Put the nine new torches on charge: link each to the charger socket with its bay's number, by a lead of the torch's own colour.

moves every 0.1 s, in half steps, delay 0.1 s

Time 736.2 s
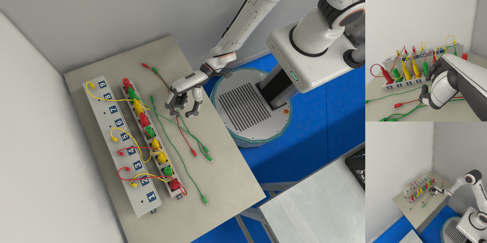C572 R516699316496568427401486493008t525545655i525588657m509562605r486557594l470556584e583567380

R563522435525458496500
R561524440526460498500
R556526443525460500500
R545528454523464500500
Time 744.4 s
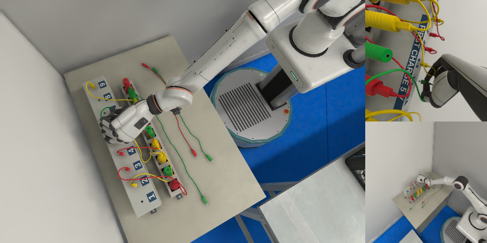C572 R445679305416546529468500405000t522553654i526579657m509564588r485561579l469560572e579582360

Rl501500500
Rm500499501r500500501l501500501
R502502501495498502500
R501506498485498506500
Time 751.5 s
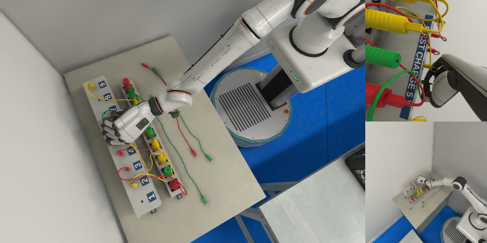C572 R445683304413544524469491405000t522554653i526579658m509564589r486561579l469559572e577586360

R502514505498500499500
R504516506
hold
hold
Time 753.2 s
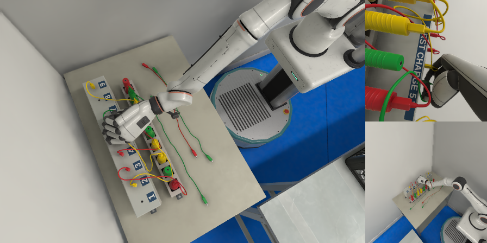C572 R445685304413545521469484406000t521554653i526579657m509564590r486561580l468559573e576587360

R504484499t503492501i499508499m500498512r500496512l502496510
R511480499t502492502i498509500m499499512l501498507
R518482498t500494502m499500510r500499506l501499504
R525480496t500498500i499502500m500501503r500500503
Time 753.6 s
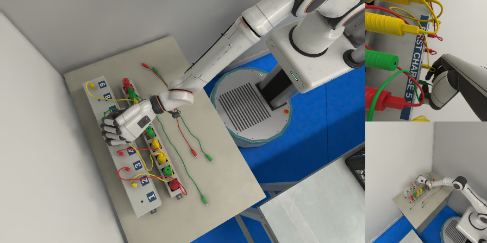C572 R446682304413544521469484406007t525546654i525588656m509561605r486557592l469556583e577585360

R529476495i500499500
R527474495497502497500t500501500
R524478498492506493500
R532466507487510487500
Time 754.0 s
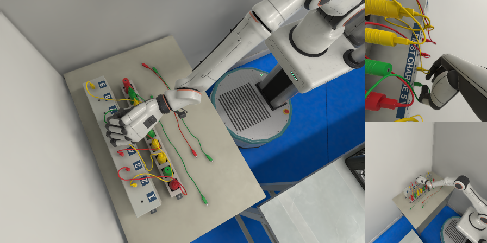C572 R451677302414546521468483407009t524545655i525589657m509562606r486557594l470555585e581579360

R545452522482514483500i500499500
R557442543479518480500
R563444562479522476500
R566454578479524474500
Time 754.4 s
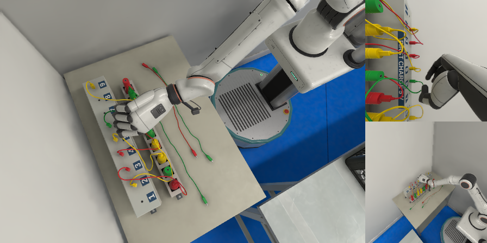C572 R462668309423559523456476414008t524546655i525588657m509562606r486557594l470555585e589567364

R566472584479526474500
R567496589479528474500
R565514588481528475500
R562528589481528475500
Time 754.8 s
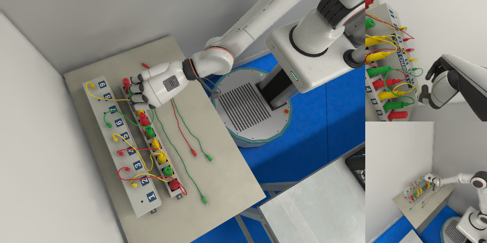C572 R478665326440576525436473428008t524546655i525588657m509562606r486557594l470555585e602554374

R559536586483528475500
R553550586482530473500
R541562578483530471500
R520582566483530471500
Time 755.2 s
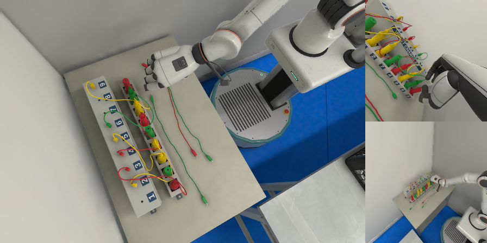C572 R489672342457587523421476444008t524546655i525588657m509562606r486557594l470555585e607549380

R494594547483528471500
R472602526484524473500
R459598509484518478500
R464586500487512483500
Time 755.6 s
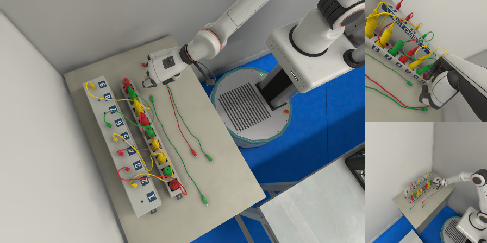C572 R489695352484597516406491466008t524546655i525588657m509562606r486557594l470555585e596556380

R473572497490508486500
R484548499492504491500
R492530497496502494500
hold
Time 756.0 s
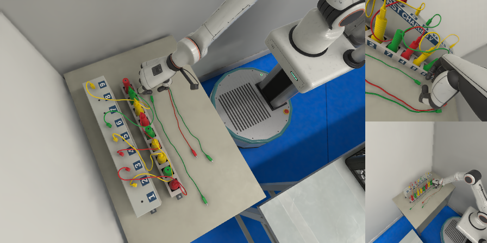C572 R485709351495599510404498471008t524546655i525588657m509562606r486557594l470555585e583567379

R498500499
R500496500
hold
hold
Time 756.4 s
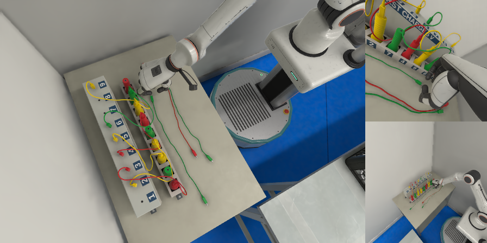C572 R484711351496600509404499472008t524546655i525588657m509562606r486557594l470555585e582568379

hold
R501502504501500504500
R499504502499500510500
R499504496496500511500
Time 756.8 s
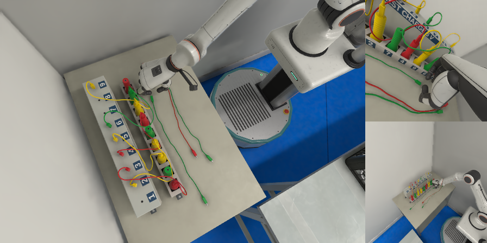C572 R484711351494599509404497472008t524546655i525588657m509562606r486557594l470555585e582568379

R498502495496500511500
R499504496497500509500
R499512496495500513500
R496526494492500523500
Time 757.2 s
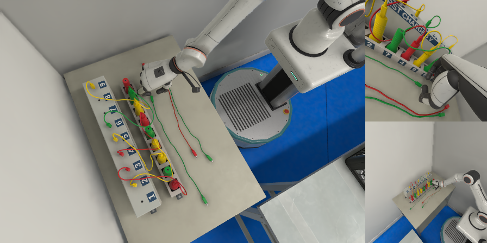C572 R483712350487599507405490472008t524546655i525588657m509562606r486557594l470555585e581569378

R496536494492500523500
R501540496
R501532498
R502524501
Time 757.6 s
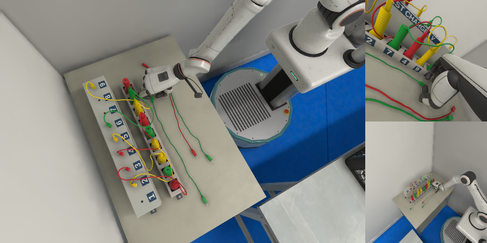C572 R482719349475597503407477473008t524546655i525588657m509562606r486557594l470555585e577575377

R501514503
R501506503
R508502503
R519500507501500498500
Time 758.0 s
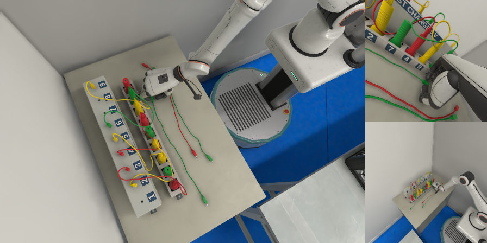C572 R482723349475597503407476473008t524546655i525588657m509562606r486557594l470555585e575578376

R526500509503500491500
R528500510508500477500
R523504508510500472500
R515508501507500473500
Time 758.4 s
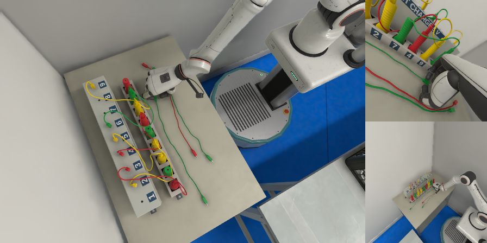C572 R486724350482598506405484472008t524546655i525588657m509562606r486557594l470555585e577575376

R506510496504500482500
hold
hold
hold
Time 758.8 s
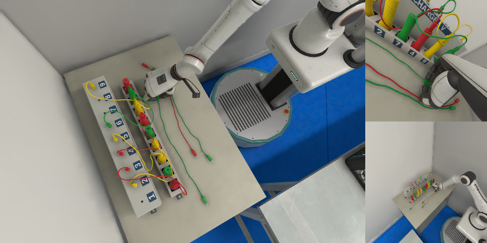C572 R489725350496599509404498472008t524546655i525587656m509562606r486557594l470555585e577575376

Rt500504500i500496501
hold
Rt500504500i500495500
Rt500503500i501495500
Rt500503500i501495500
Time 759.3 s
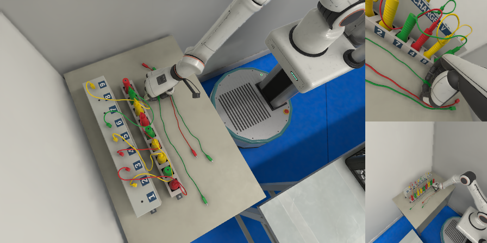C572 R489725350495599509404498472002t524549655i525584656m509562606r486557594l470555585e577575376

Rt500503500
Rt501506497i501495498m500500498r500500498l500500499
Rt502514492i502487492m500499495r500500496l501501497
Rt503521487i504480487r500500496l501501496
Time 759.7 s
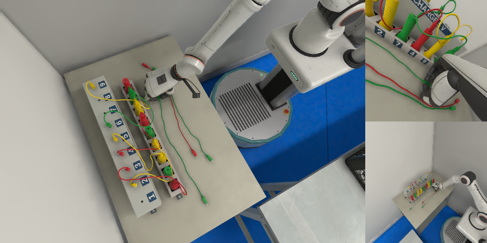C572 R489725350496599509404498472000t524552654i526580656m509562605r486557593l470555584e577575376

Rt503520489i504481489m500500495r500500496l501501496
Rt503522489i504480489m500500495r500500496l501501496
R501502503r500501496
Rm500500496r500501496l500501497
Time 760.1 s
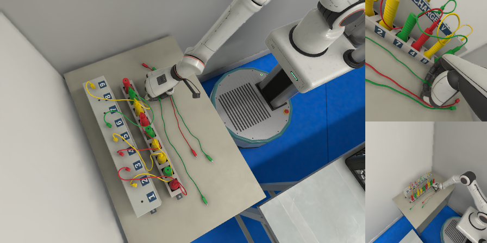C572 R489725350496599509404498472000t524552654i526580655m509562599r486557588l470557579e577575376

R502504501m500500496r500501496l500501497
hold
Rm500500496r500501496l500501497
R502502501500502500500
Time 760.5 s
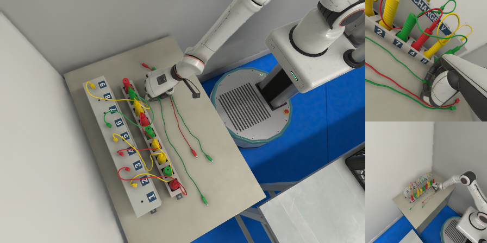C572 R489725350495599509404498472000t524553654i527580656m509561593r486558583l470558575e577575376

R501496503497506503500m500501497r499502498l500501498
R505488504493512508500
R511476506487520513500i504479488m500502498r499502499
R518466504482526515500
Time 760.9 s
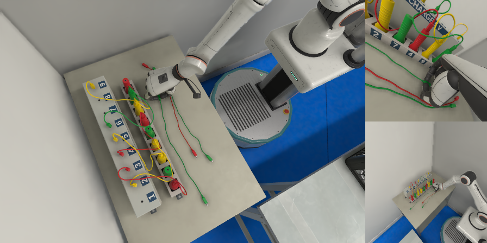C572 R489724350493600507403495477000t524553654i527580656m509562590r486559580l469559573e578574376

R525462500477530517500
R529468491473532518500
R526474479471534517500
R517482470469532517500
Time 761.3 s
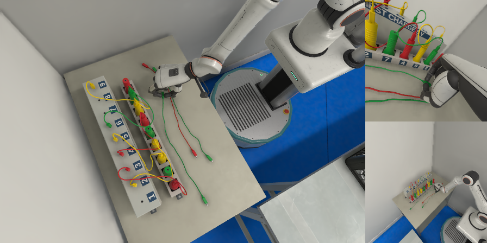C572 R494716348479597490402479504000t523553655i526580656m509564589r485560580l469559573e583569375

R507490460466530518500
R501496454464528517500
R498498451464528519500
R497498453463528521500
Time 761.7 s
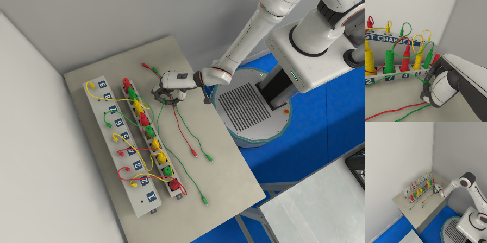C572 R494714338463589473410472532000t523553655i526580656m509564589r485560580l469559573e583571368

R497498454463526521500
R497496459463526521500
R500496464465526522500
R504490463465524522500
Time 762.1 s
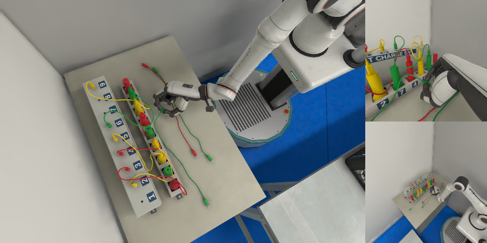C572 R492712328443572460423472558000t523553655i526580656m509564589r485560580l469559573e582579358

R507482462464524524500
R503464461464524524500
R497442454462520523500
R485422451462516523500
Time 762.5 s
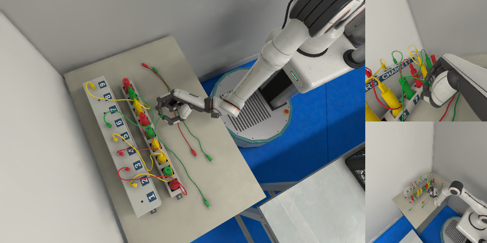C572 R492706319425549455440479577000t523553655i526580656m509564589r485560580l469559573e585587347

R473414449464514524500
R463424447466510520500t505522488i504479487r500501499l500500499
R457446452469506517500
R462474464474502514500
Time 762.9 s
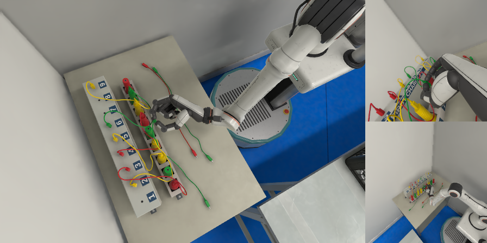C572 R485688308415524453450492586000t524553655i527580657m509564589r486561580l469559572e589587343

R475502481480500508500
R487514495
R497508503496498501500
Rt503523487i502478486
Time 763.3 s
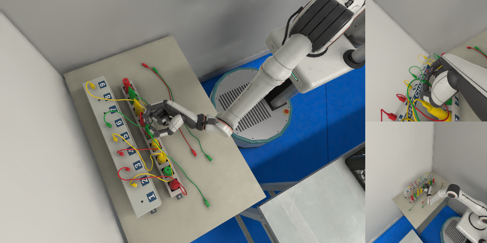C572 R479687303414514451451500587000t524553655i528579657m509564589r486561579l468559572e587592341

hold
hold
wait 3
R501500504
hold
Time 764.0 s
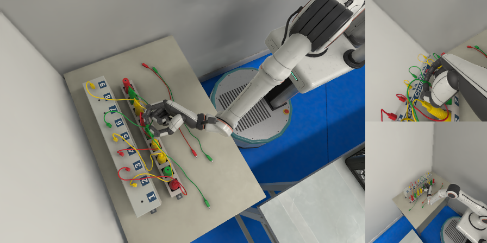C572 R479688303414514450450500587000t523553654i528579657m509564589r486561579l468559572e587592341

hold
hold
R502500501494502498500
R502502501489502496500
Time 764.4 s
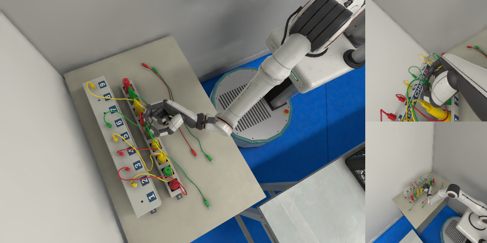C572 R479688304414514450450500587000t523553654i528579657m509564589r486561579l468559572e587592341

R501504503487502495500
R501506503487502495500
R499506502491500497500
R501508503
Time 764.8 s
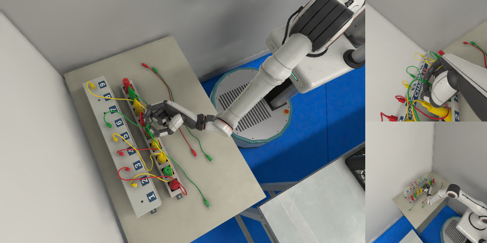C572 R479689304414512451452510587000t523553654i528579657m509564589r486561579l468559572e587592341

R501508504
R501506503
R501502503502500501500
R503504503
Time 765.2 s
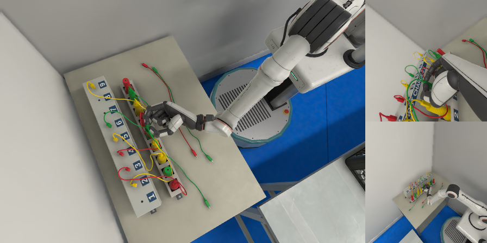C572 R479691304414512450451511587000t524553654i528579657m509564589r486561579l468559572e586593341

R503506503502500501500
R503508503504500501500
R503510503504500501500
R503512503504500501500
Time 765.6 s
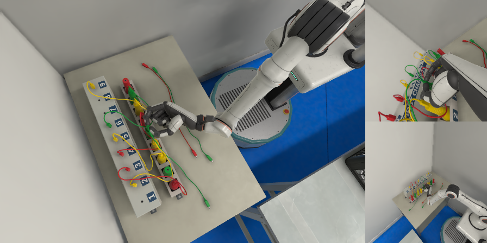C572 R479691304414512450451510587000t524553654i528579657m509564589r486561579l468559572e586594340

R503512503504500501500
R501512503504500501500
R501514503504500501500
R501514503
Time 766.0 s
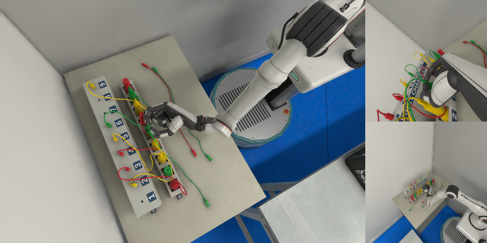C572 R480692304414512451451506587000t524553654i528579657m509564589r486561579l468559572e586596340

R501512503502500501500
hold
hold
hold
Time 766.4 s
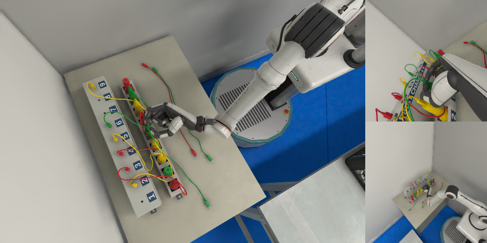C572 R479693303414512451451504587000t525553654i528579657m509564589r486561579l468559572e586597339

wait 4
R501500503t503520489i502480488m500500502r500500501l501499501
R501494503t501509495i500491494m500499508r500500505l502497504
R504492501t501497499i499504499m499501511r500497511l502496508
R506492502t501493500i498508500m499499513r500497512l501498511
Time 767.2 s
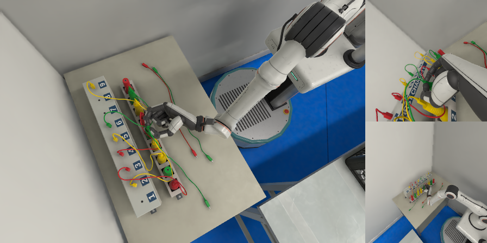C572 R479693303414513451451504587000t523553654i527580657m509563592r486561581l469558573e586597340

R511490506t501492501i498509501m500499509
R518488510r500499504
R526486515t500499500i500501500
R530484519502500501500
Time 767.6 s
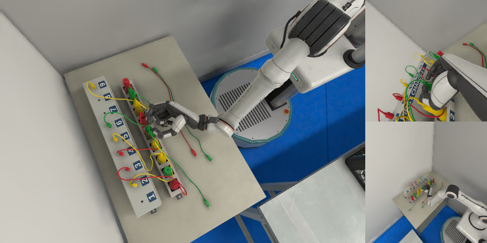C572 R482691305414513451451504587010t525545655i525589657m509562605r486557593l470556584e587594340

R523486519504498501500t500501500i500499500
R518488515506492500500
R525490513513484500500
R542490508519476500500
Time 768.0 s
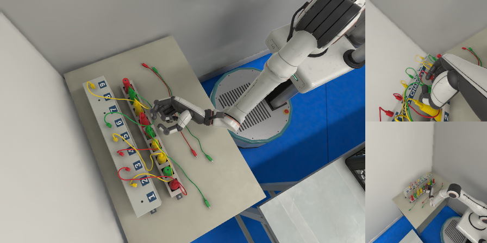C572 R488688308416515448447501585008t525545655i525588657m509562605r486557593l470556584e588589341

R557494494523468500500
R565500478526464498500
R565508463526462498500
R563512452526460498500
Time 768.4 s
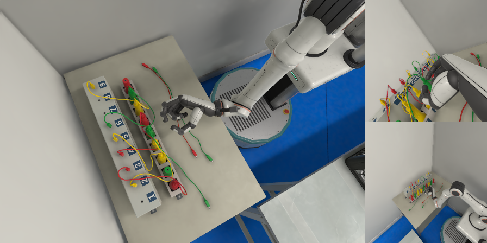C572 R501689304431527433428487569008t525546655i525588657m509562605r486557593l470556584e590582345

R559516444526458498500
R558516437526458498500
R556516435526458498500
R558516431526456498500
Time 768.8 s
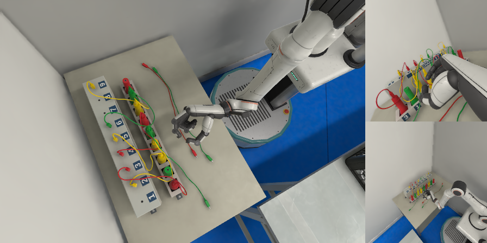C572 R515693291453542422412477541008t525546655i525588657m509562605r486557593l470556584e592579346

R556516430526458498500
R554518428527458496500
R553516427527458496500
R551516426528458497500
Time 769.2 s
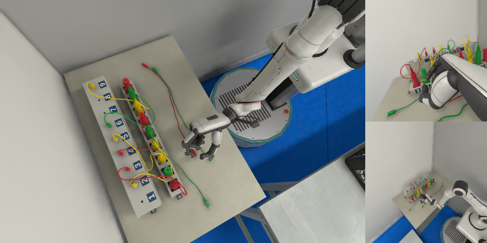C572 R529699275478558421404474507008t525546655i525588657m509562605r486557593l470556584e594575347

R548518428528458497500
R544516426528460497500
R534518425531462496500
R523520426532464494500
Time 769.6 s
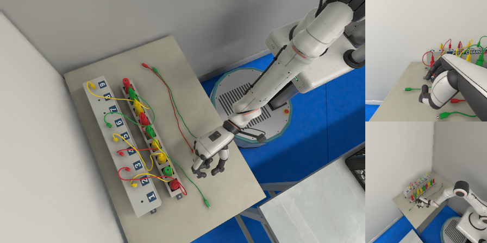C572 R540704259502574432406478474008t525546655i525588657m509562605r486557593l470556584e597573346

R501522435530472491500
R484522448529480491500
R478520467523490493500
R477518481519496494500
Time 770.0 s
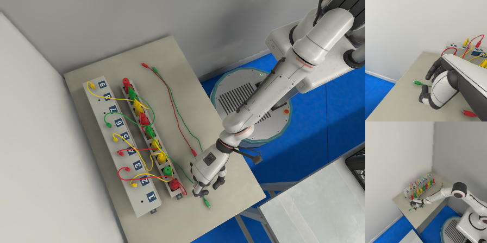C572 R541711247518586452412492453008t525546655i525588657m509562605r486557593l470556584e597576343

R485512495514500496500
R489506501509502499500
hold
hold
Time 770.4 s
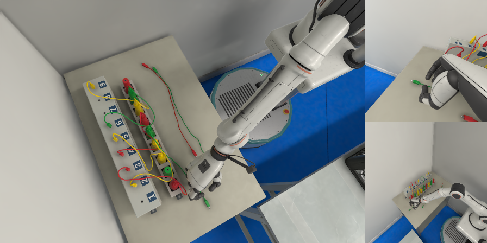C572 R538714246521589460412499452008t525546655i525588657m509562605r486557593l470556584e596580342

hold
hold
R504502482
R509510463
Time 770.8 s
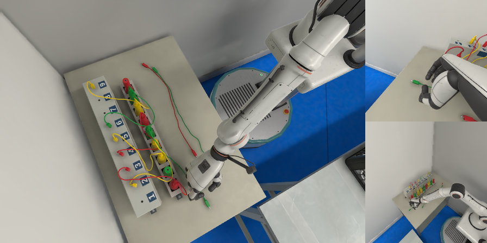C572 R538714245521589460412499452008t525546655i525588657m509562605r486557593l470556584e596580341

R511520455
R509526461
R503530478
R500530494498500499500
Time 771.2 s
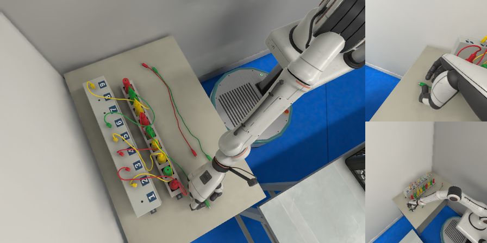C572 R540720236521589461412499452008t525546655i525588657m509562605r486557593l470556584e596586336

R499524502
R499516502
R499508502
hold
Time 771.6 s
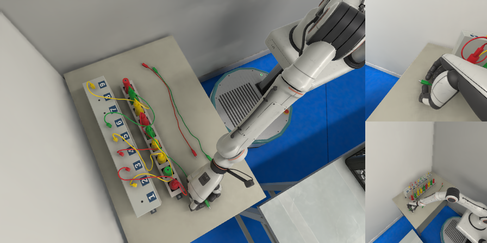C572 R540725236522589460412499452008t525546654i525588657m509562605r486557593l470556584e595591334

hold
R501498503
Rt499502500i500497500
Rt499504500i500495500
Ri501495500
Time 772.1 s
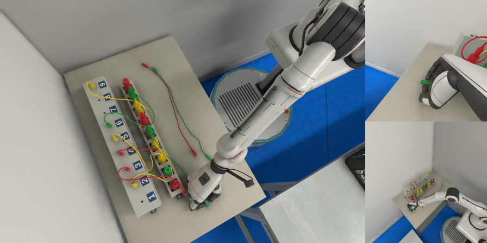C572 R540725236521589460412499452007t525546654i525587657m509562605r486557593l470556584e595591334

Rt500503500i501495500
Rt500503500i501495500
Ri500495500
Rt500499500i500499499
